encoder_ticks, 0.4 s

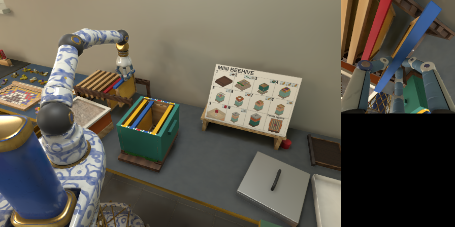R joints -7 62 -48 59 46 75 78, 656 -131 231, 3 5 -100, -38 -92 -5, 19, tips 0 -21 146, 12 10 145, -13 10 144. Torso joints 584. Base. Camera -522 -382 884, 78 -2 -62, -2 -100 0
1963,2753,1501,2717,2572,2903,2936,19,0,-21,146,12,10,145,-13,10,144,584,0,0,2048

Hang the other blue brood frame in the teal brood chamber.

1984,2701,1462,2611,2553,3042,2975,4,0,-12,143,7,4,141,-8,4,142,584,0,0,2048
